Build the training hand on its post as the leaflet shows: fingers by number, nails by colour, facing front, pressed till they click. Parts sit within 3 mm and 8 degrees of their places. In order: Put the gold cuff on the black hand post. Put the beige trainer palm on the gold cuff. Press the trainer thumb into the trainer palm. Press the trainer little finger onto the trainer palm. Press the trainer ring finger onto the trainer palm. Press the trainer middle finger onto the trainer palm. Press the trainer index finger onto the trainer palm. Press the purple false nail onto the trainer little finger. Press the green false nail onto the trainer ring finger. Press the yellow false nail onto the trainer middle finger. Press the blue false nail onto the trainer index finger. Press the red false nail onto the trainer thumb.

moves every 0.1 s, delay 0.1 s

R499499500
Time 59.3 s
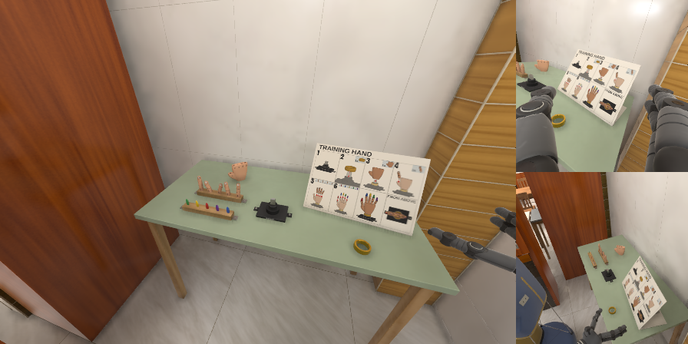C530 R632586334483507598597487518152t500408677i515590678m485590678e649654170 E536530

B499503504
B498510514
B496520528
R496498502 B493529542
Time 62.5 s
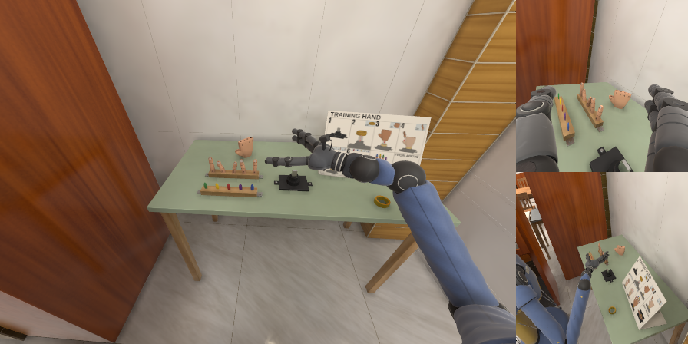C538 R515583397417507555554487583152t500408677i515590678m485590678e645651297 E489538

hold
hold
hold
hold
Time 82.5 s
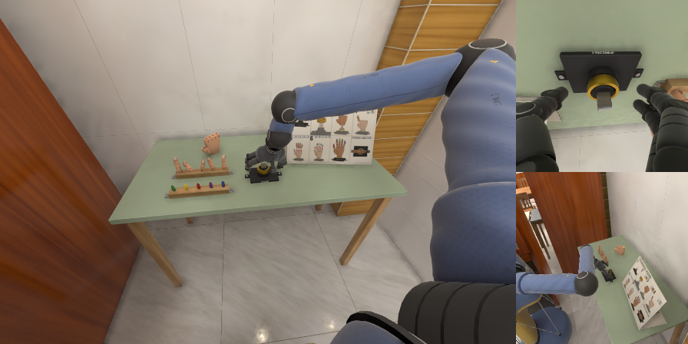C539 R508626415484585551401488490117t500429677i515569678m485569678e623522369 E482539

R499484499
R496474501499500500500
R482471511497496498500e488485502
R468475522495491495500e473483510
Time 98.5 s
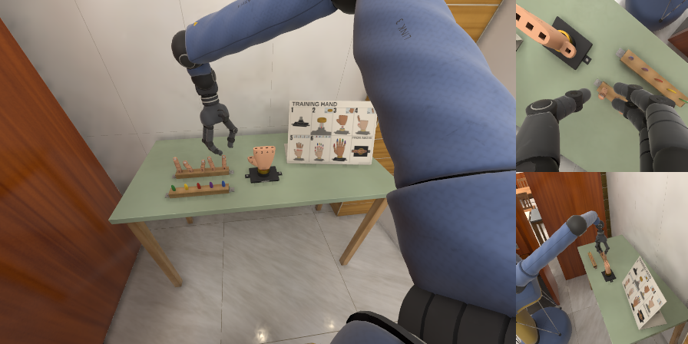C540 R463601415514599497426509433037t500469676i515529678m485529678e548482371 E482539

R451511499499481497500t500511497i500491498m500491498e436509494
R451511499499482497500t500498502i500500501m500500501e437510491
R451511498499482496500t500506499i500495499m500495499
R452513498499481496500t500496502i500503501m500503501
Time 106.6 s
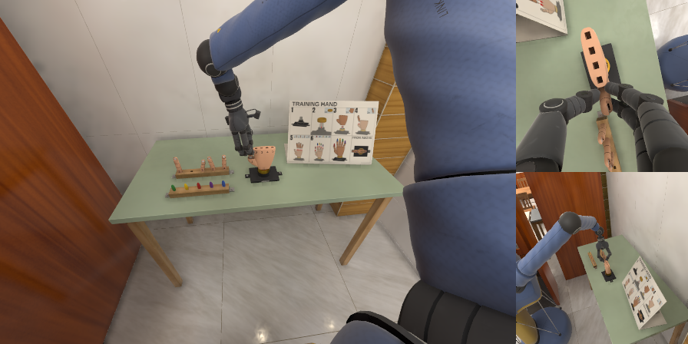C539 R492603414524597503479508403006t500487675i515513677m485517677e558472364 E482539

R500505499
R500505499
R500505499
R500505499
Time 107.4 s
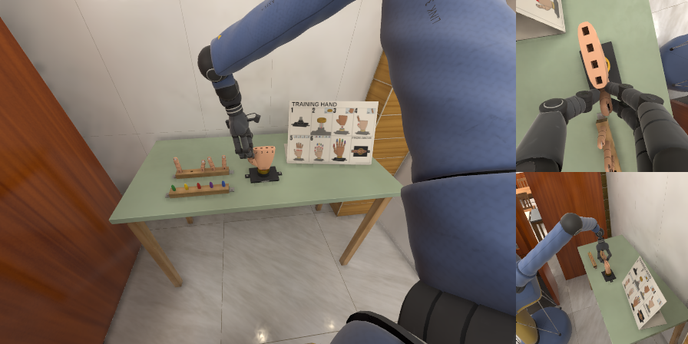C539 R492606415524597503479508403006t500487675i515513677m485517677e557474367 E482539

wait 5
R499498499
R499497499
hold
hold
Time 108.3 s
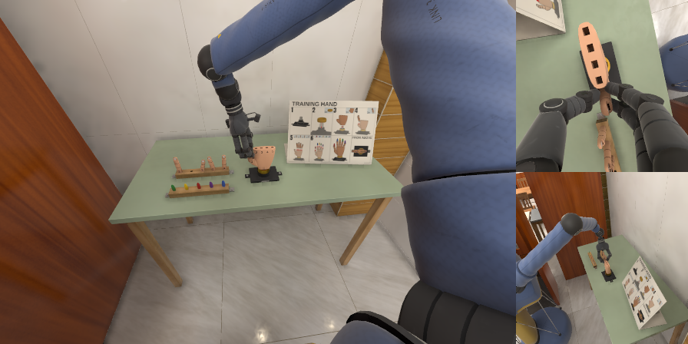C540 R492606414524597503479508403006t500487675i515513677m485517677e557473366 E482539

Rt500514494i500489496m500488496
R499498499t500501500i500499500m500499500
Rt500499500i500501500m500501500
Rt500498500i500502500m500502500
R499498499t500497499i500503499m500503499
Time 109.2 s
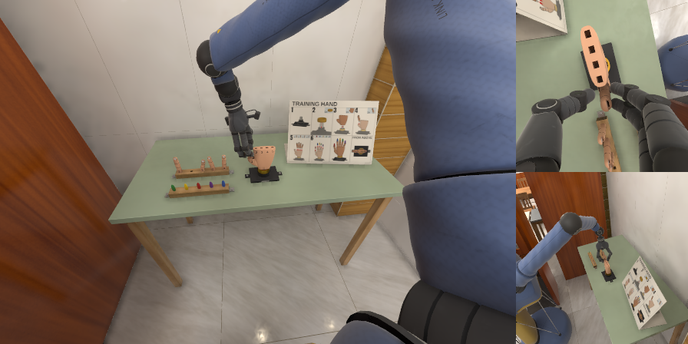C540 R491602414524597503479508403028t500476676i515524678m485527678e558472365 E482539

R476472500500502504500i500501500e492493495
R465488501499503507500t500499500i500499500e492505504
R456506502499505511500m500499500e496519514
R454518504499506513500e500527520
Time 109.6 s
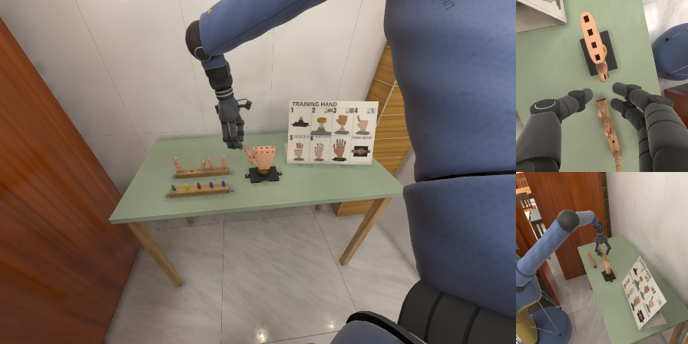C539 R479594415516599502475506403030t500473677i515526678m485525678e556469363 E482539

R455521504499505513500
R455520503499505514500
R455521502499506514500
R456522502499506514500
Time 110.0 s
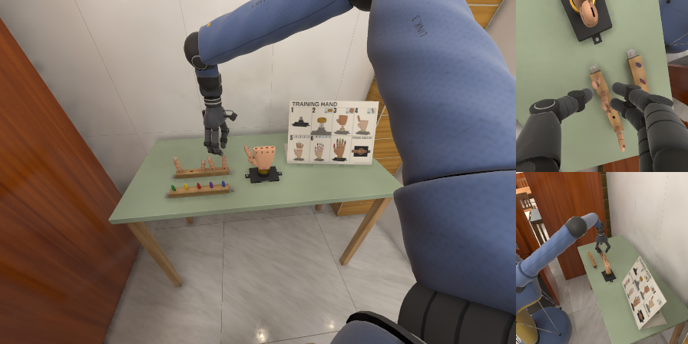C540 R459603417498600499467498406030t500473677i515526678m485525678e555481371 E482539

R457524502499505513500e502535519
R465527501500504511500e499532516
R475529500500502507500e497530514
R487528500500501504500e497525511
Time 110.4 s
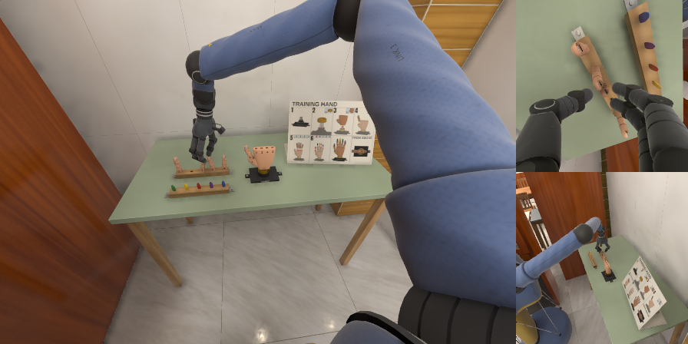C540 R443614418483598498461492408030t500473677i515526678m485525678e554494378 E482539

R494523499
R499512498
R500503498
hold
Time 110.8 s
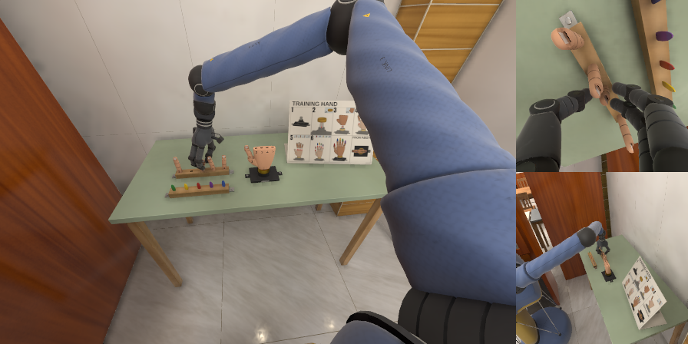C540 R440622418480598498461490408030t500473677i515526678m485525678e553500381 E482539

hold
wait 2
R500498500
hold
hold
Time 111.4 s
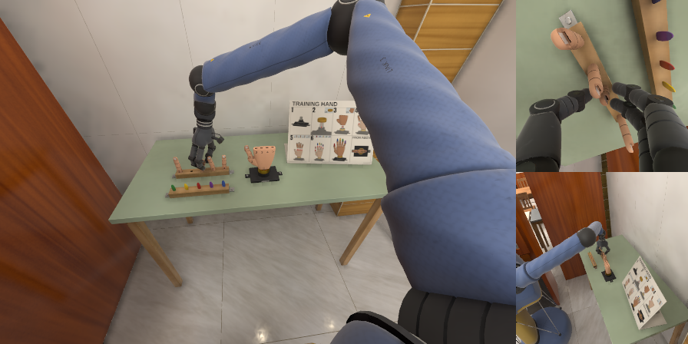C540 R440622418480598498461490408030t500473677i515526678m485525678e553501381 E482539

hold
R497506498t500505500i500495500m500496500
R496512498
R497510498t500505500i500495500m500496500
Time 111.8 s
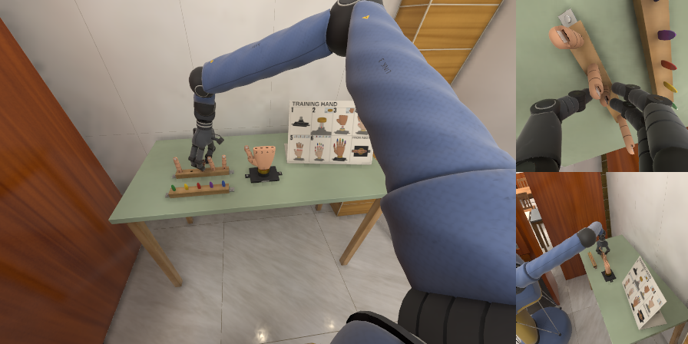C539 R440624418480598498461491408026t500476677i515524678m485524678e553501381 E482539

Rt500505500i500495500m500496500
Rt500505500i500495500m500496500
Rt500505500i500495500m500496500
Rt500505500i500495500m500496500
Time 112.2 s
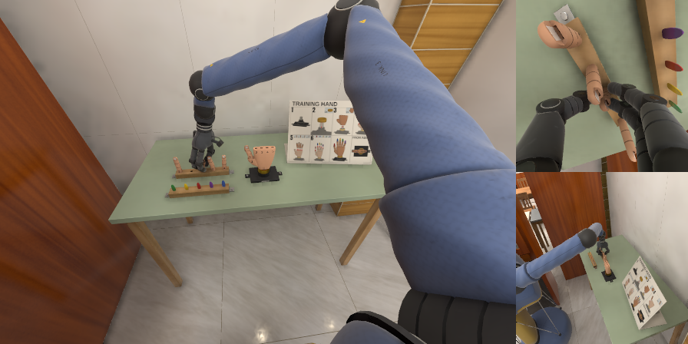C540 R439626418480598498461491408014t500482677i515518678m485519678e552503382 E482539

R499499499t500505500i500495500m500496500
Rt500499500i500500499m500495500
Rt500505498i500495498m500497499
Rt500517492i500487495m500489495
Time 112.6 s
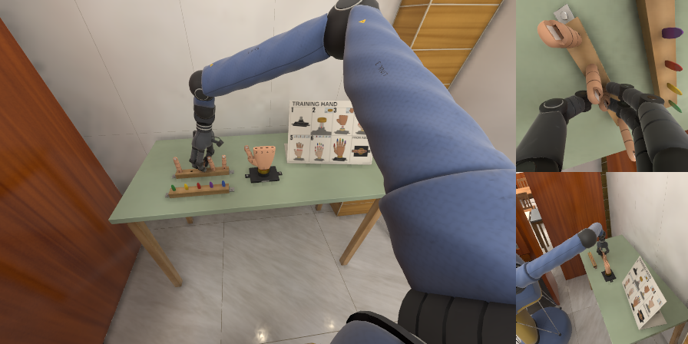C540 R439626418480598498461491408010t500483677i515516678m485515678e552503382 E482539

Rt500524489i500482493m500485493
hold
Rt500520490
Ri500482493
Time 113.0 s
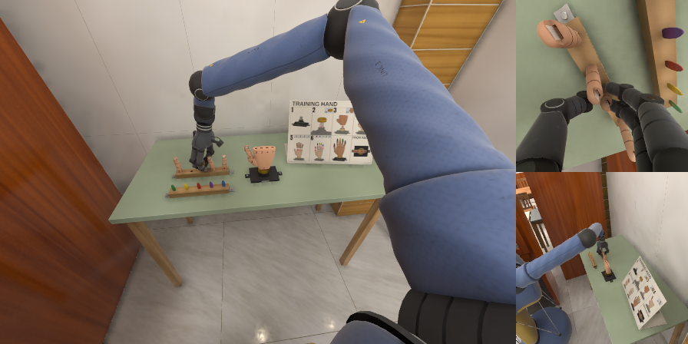C540 R439626418480598498461490408005t500487676i515515678m485514677e552503382 E482539

hold
R500496499
R500486499
R500472499
R501459499t500521489i500481492m500484493e503479491
R505452499499500500500t500522488i500480491m500483492e507475489
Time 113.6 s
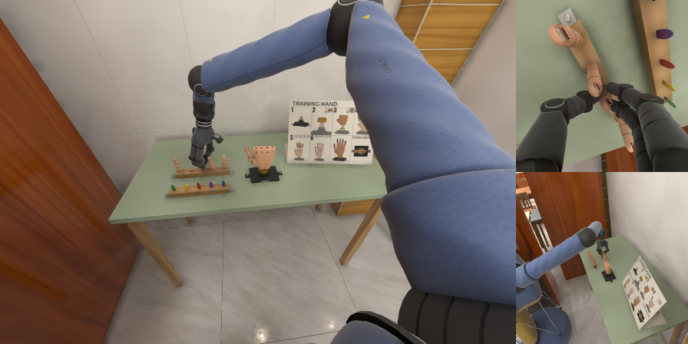C540 R440621418480598498461490408005t500487676i515515678m485514677e553500380 E482539

R515452499t500522489m500483493e516477489
R526456499499500500500t500523488i500479490m500482492e526480489
R537465499t500526486i500476489m500480491e535484489
R544473499499500500500t500527485m500479491e540488489
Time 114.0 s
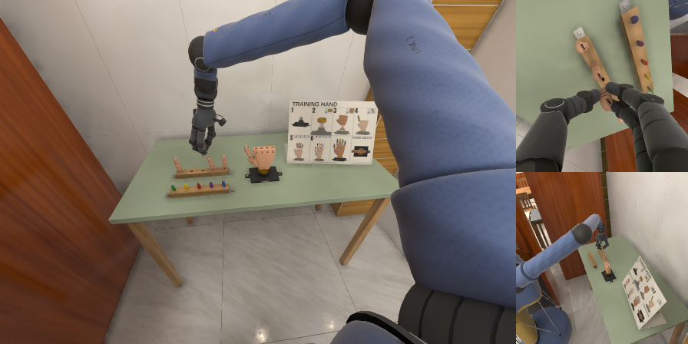C540 R446601418479598498461490409004t500488675i515514678m485514677e561489375 E482539

R548480499i500475489e542493490
R549482499499500500500e543495489
R550484499499500500500e542496488
R550484499e541497487
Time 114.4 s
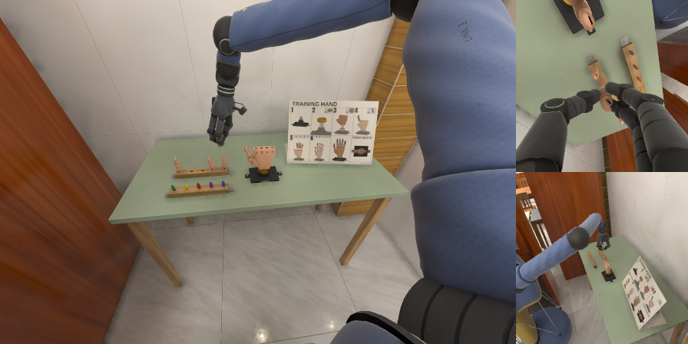C540 R466592418478598497461488409004t500488675i515514678m485513677e580484370 E482539

R550484498498500500500e540497485
R550483498
R550484498
R550484499e540512489
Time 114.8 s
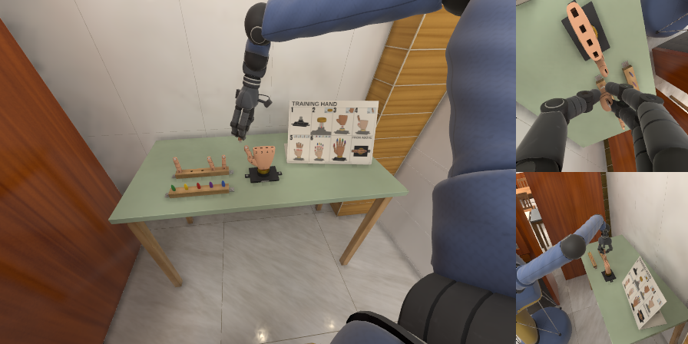C540 R488585417477597495461486409004t500488675i515514678m485513677e599482363 E482539

R551487499499500499500e540515490
R550492499e535510487
R541504498499500499500
R530516498499500499500
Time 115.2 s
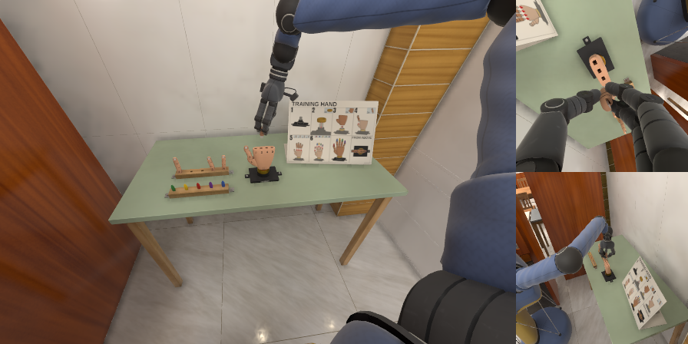C540 R510580417477597495461486409004t500488675i515514678m485513677e617487356 E482539

R515522500
R504522500
R500513499
hold
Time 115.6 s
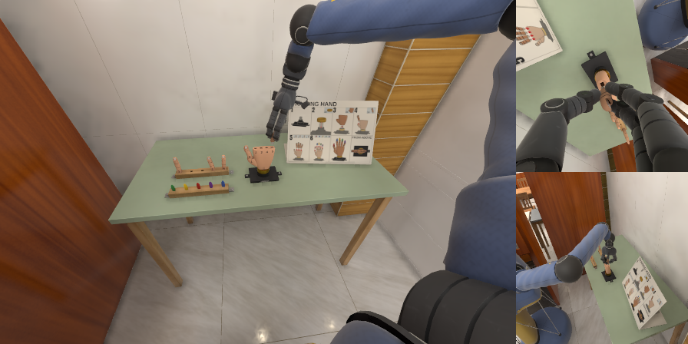C539 R518589417477597494461485409004t500488675i515514678m485513677e623492356 E482539

R499497498500500500500
R499498498
hold
hold
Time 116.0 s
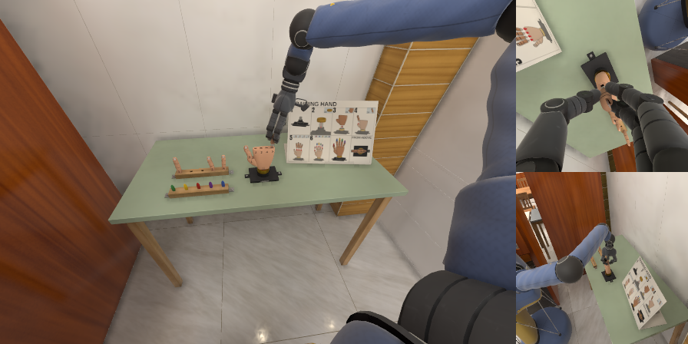C539 R518590417477597493461485409004t500488675i515514678m485513677e624493356 E482539

R499499499500501500500
R499499499499503499500
R499499499498504498500
R498500500497504498500
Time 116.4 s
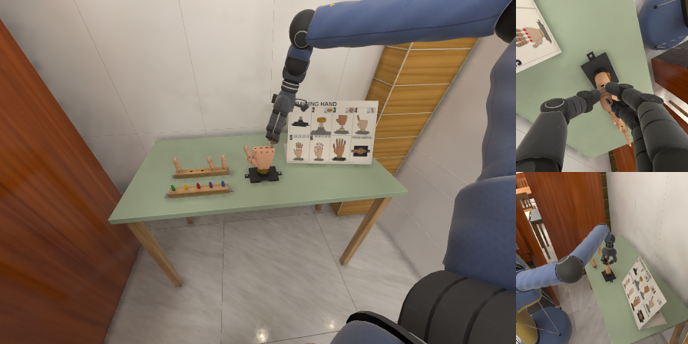C539 R518590417478597493459484410004t500488675i515514678m485513677e623493356 E482539

R498501500498503499500
R499501499
R500501499
R500501499
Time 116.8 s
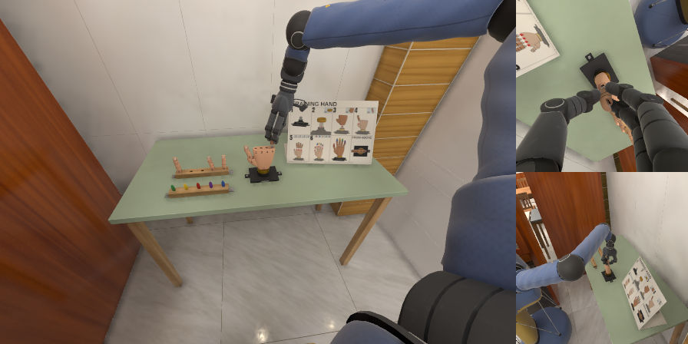C540 R518591417479597491455482412004t500488675i515514678m485513677e621493357 E482539

R500502499
R499503498e500501501
R499503498
R499503499
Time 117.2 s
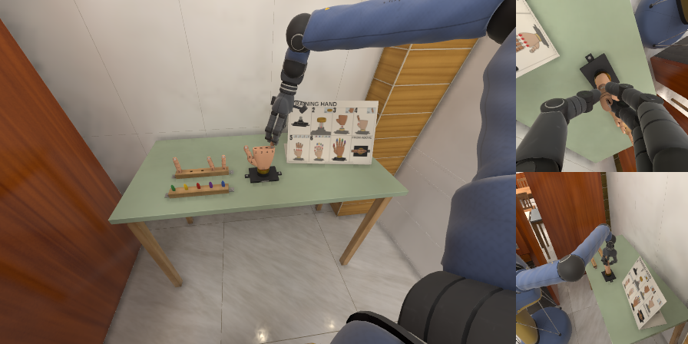C540 R518593417479597491455482412004t500488675i515514678m485513677e621493358 E482539

R500504499
R500504499
R499504498t500526486i500475488m500479490
R499504498
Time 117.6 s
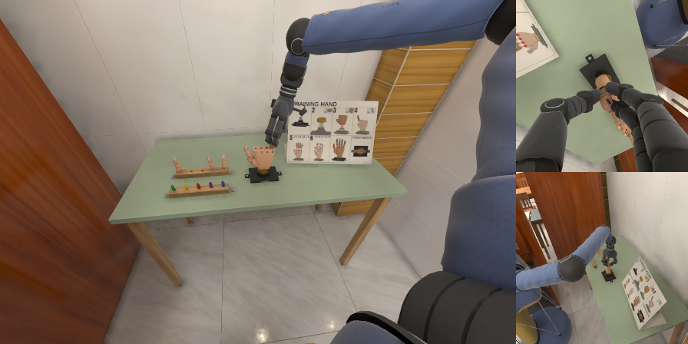C540 R518595418479597491455482412004t500488675i515514678m485513677e621494358 E482539

R499506498
R499508499
R499510499
R499512499t500527485i500477490
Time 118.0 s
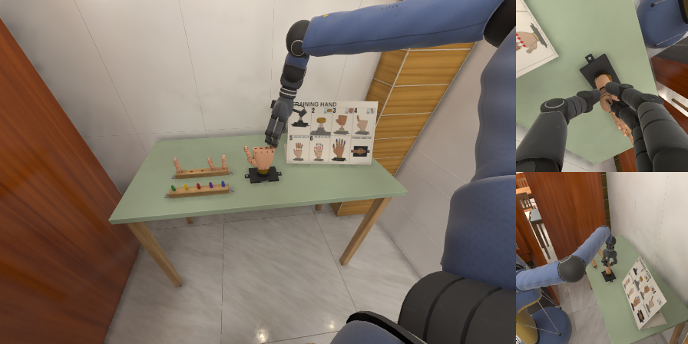C539 R518596418479597492455483412003t500488675i515514677m485513677e621495359 E482539

R499499499
hold
hold
hold
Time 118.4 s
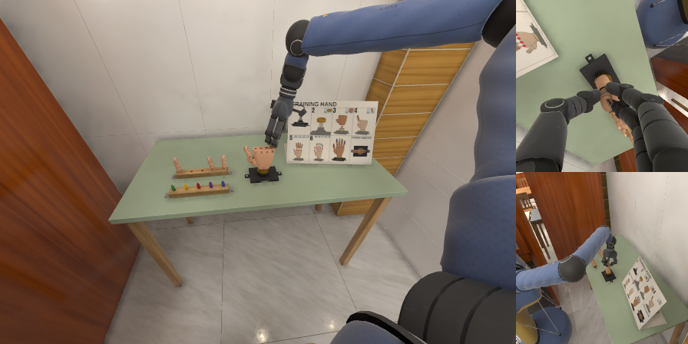C539 R518596418479597491455482412003t500488675i515515678m485513677e621495359 E482539

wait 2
R499498498
R499497498
Rt500525486i500478490m500481491
Rt500520490i500482492m500485494
Rt500522489i500481492m500484493
Rt500525487i500478491m500482492
Rt500520490i500483493m500485494
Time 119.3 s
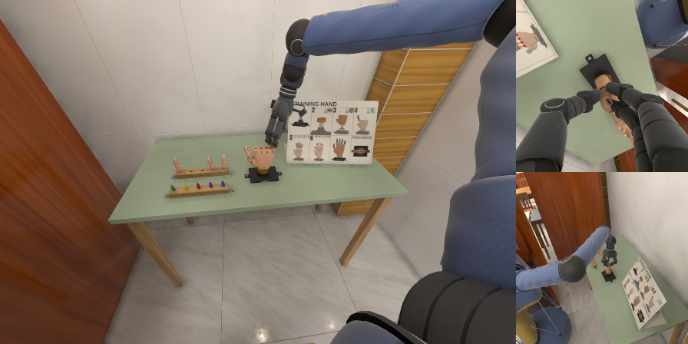C540 R518596417479597491455483412004t500487675i515515678m485513677e621495358 E482539

Rt500507497i500494498m500495498
Rt500499500i500501500m500501500
Rt500498500i500502500m500502500
R500499499t500497500i500503500m500503500
Rt500497500i500504500m500505500
Rt500489500i500510499m500512500
Ri500511500m500513501
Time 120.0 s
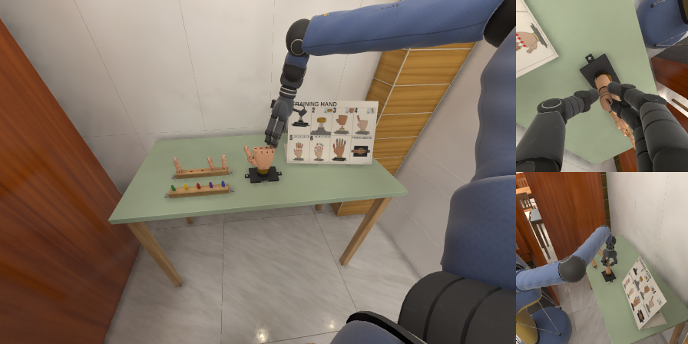C540 R518595418479597491455483412013t500483676i515519678m485518677e622495359 E482539

Ri500506500m500508501
Ri500501500m500501500
Rt500499501i500499500m500498500
R499498498
hold
R499497499
